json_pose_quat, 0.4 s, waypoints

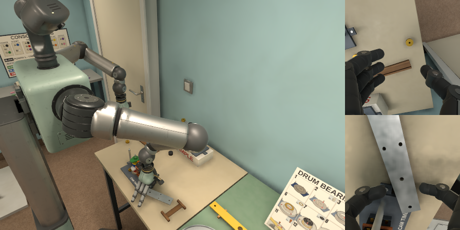R 311 -162 32, 0 0 -100, -95 -30 0, 47, tips 0 -33 129, 23 101 130, 0 32 130, -23 99 133. L 410 258 189, 1 0 -100, 34 94 0, 58, tips 0 38 145, 23 -37 146, 0 -37 147, -23 -36 146. Base. Camera -56 -811 939, 53 66 -53, 78 -62 0
{"right": {"position": [0.311, -0.162, 0.032], "rotation": [0.002, -0.806, 0.591, 0.002], "gripper": 0.047, "thumb": [0.000, -0.033, 0.129], "index": [0.023, 0.101, 0.130], "middle": [0.000, 0.032, 0.130], "ring": [-0.023, 0.099, 0.133]}, "left": {"position": [0.410, 0.258, 0.189], "rotation": [0.005, 0.171, 0.985, 0.001], "gripper": 0.058, "thumb": [0.000, 0.038, 0.145], "index": [0.023, -0.037, 0.146], "middle": [0.000, -0.037, 0.147], "ring": [-0.023, -0.036, 0.146]}, "base": [0.000, 0.000, 0.000]}

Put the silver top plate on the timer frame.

{"right": {"rotation": [0.002, -0.806, 0.591, 0.001], "gripper": 0.061, "thumb": [0.000, -0.044, 0.140], "index": [0.023, 0.094, 0.136], "middle": [0.000, 0.045, 0.141], "ring": [-0.023, 0.095, 0.136]}, "left": {"thumb": [0.000, 0.039, 0.145], "index": [0.023, -0.036, 0.146]}}
